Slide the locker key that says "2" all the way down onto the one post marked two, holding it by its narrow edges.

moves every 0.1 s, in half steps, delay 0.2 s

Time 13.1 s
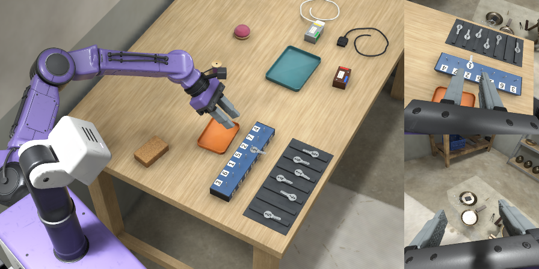C551 R574826321585552507529465411094e497868351 L506853540564572472460500408029e398782525

done
